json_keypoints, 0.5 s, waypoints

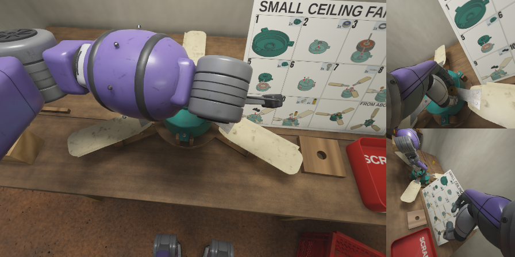R 364 -416 323, 0 -1 -100, 74 67 0, 16, tips 17 25 106, 17 69 108, 6 44 74, -10 40 66. L 416 -6 97, 0 -1 -100, -98 -21 0, 30, tips 14 -24 124, 24 -70 125, 7 -70 125, -10 -40 66. Base. Head 6 61. Camera 159 6 469, 48 5 -88, 10 -100 0
{"right": {"points": [363.9, -414.9, 442.9, 351.0, -427.7, 322.9, 377.5, -403.6, 322.9], "thumb": [16.7, 25.3, 106.2], "index": [17.3, 68.7, 107.9], "middle": [6.3, 43.5, 74.0], "ring": [-9.9, 40.5, 66.0]}, "left": {"points": [416.3, -4.5, 216.6, 391.8, -11.3, 96.6, 440.9, -0.6, 96.5], "thumb": [14.5, -24.3, 124.2], "index": [23.7, -69.5, 125.1], "middle": [6.5, -69.5, 125.0], "ring": [-10.1, -40.3, 66.1]}, "base": [0.0, 0.0, 0.000], "head": [0.097, 1.070]}

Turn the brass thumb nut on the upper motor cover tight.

{"right": {"points": [364.0, -414.7, 443.5, 350.8, -427.6, 323.6, 377.4, -403.3, 323.4], "thumb": [17.6, 24.3, 106.8], "index": [17.3, 68.6, 107.9], "middle": [6.3, 43.7, 72.6], "ring": [-9.9, 40.5, 66.1]}, "left": {"points": [416.7, -5.9, 215.6, 400.4, -15.1, 95.6, 433.5, 3.9, 95.7], "thumb": [15.3, -29.7, 124.3], "index": [23.7, -61.9, 125.2], "middle": [6.1, -66.4, 125.4], "ring": [-10.1, -40.4, 65.9]}, "base": [-0.2, -0.5, 0.000], "head": [0.098, 1.069]}
